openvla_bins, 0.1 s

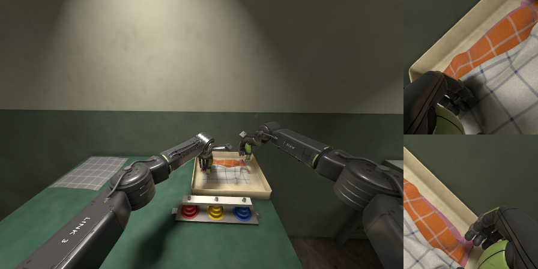R 223 116 709, -7 90 43, -19 -44 88, 40, tips 15 19 125, 21 74 126, 4 74 125, -12 75 122, -28 77 109. L 35 194 696, -1 97 25, -10 25 -96, 39, tips 15 -19 124, 21 -73 125, 4 -74 125, -13 -75 122, -28 -77 109. Base. Camera 1306, 0 -90 -44

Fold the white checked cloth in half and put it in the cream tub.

128 128 128 128 128 128 106 128 128 128 128 128 128 128 128 128 128 128 128 128 128 128 128 127 127 128 128 128 108 128 128 128 128 128 128 128 128 128 128 128 128 128 128 128 128 128 128
